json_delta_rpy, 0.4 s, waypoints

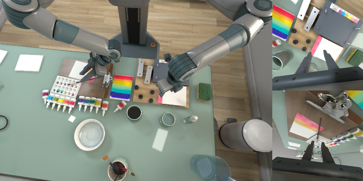R 586 -186 71, 30 -71 -64, 92 38 1, 30. L 629 263 95, 1 0 -100, -57 82 0, 50. Base. Camera 863 145 770, -31 -5 -95, -12 99 -1

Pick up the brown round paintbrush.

{"right": {"position": {"x": 0.1, "y": -0.5, "z": -0.3}, "rotation": {"roll": -0.1, "pitch": 0.0, "yaw": 0.0}}, "left": {"position": {"x": -12.2, "y": 45.2, "z": -19.8}, "rotation": {"roll": -0.1, "pitch": 0.2, "yaw": 50.5}}, "base": {"forward": 0.0, "left": -0.1, "turn_left": 0.0}}
